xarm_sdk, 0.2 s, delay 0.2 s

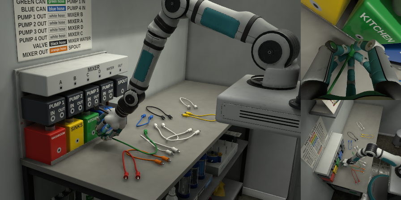R 734 -56 55, 62 -1 -78, -26 -95 -19, 14, tips 0 -15 144, 21 -7 146, 8 11 143, -9 13 144, -15 -6 144. Base. Camera -95 1097 641, 44 -85 -29, -88 -47 3
arm.set_servo_cartesian([734.0, -56.0, 55.3, -166.3, -36.4, -23.5])
arm.set_gripper_position(74)
arm.move_thumb(0.0, -14.9, 144.0)
arm.move_index(20.6, -6.7, 145.9)
arm.move_middle(7.6, 11.3, 143.1)
arm.move_ring(-8.7, 13.3, 144.1)
arm.move_little(-15.2, -5.9, 143.6)
base.move(0.0, 0.0, 0.0)

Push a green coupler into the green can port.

arm.set_servo_cartesian([745.6, -56.0, 55.1, -166.2, -36.5, -23.5])
arm.set_gripper_position(79)
arm.move_thumb(0.0, -15.9, 144.0)
arm.move_index(17.6, -5.7, 144.0)
arm.move_middle(8.8, 12.9, 143.2)
arm.move_ring(-8.7, 11.3, 143.1)
arm.move_little(-14.7, -4.9, 142.9)
base.move(0.0, -0.1, 0.0)
